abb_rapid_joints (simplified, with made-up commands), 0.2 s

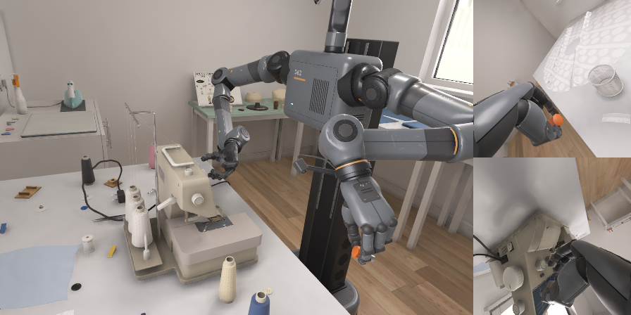R joints 39 70 -90 119 -79 -34 15, 463 -55 901, 96 23 15, -12 84 -52, 42, tips 17 17 123, 26 76 125, 6 76 124, -13 40 67. L joints -13 82 0 128 40 -105 100, 406 500 950, -18 10 -98, -30 -95 -5, 9, tips 16 -25 124, 24 -57 124, 6 -46 63, -14 -43 56. Torso joints 645. Base. Camera 850 768 1312, -47 -79 -38, -87 49 6
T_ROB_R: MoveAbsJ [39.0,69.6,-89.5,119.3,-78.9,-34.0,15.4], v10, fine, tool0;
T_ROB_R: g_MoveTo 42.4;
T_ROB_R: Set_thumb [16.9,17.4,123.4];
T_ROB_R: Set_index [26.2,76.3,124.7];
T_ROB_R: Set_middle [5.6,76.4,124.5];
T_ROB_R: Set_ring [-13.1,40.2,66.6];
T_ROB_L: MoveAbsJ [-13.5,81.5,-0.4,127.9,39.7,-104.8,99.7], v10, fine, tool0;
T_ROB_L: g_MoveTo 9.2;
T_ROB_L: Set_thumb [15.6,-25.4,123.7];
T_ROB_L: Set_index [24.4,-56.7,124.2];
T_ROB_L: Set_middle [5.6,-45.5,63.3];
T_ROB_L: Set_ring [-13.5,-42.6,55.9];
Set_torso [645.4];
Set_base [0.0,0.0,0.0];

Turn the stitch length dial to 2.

T_ROB_R: MoveAbsJ [44.1,75.7,-91.1,117.5,-95.4,-29.3,20.4], v150, fine, tool0;
T_ROB_R: g_MoveTo 42.3;
T_ROB_R: Set_thumb [17.0,17.5,123.4];
T_ROB_R: Set_index [26.2,76.4,124.7];
T_ROB_R: Set_middle [5.6,77.0,124.8];
T_ROB_R: Set_ring [-13.2,40.2,66.7];
T_ROB_L: MoveAbsJ [-13.5,81.5,-0.5,128.0,39.6,-104.7,99.7], v10, fine, tool0;
T_ROB_L: g_MoveTo 0.0;
T_ROB_L: Set_thumb [18.7,-37.5,120.9];
T_ROB_L: Set_index [23.5,-45.7,120.1];
T_ROB_L: Set_middle [5.6,-45.0,63.7];
T_ROB_L: Set_ring [-13.5,-42.6,55.8];
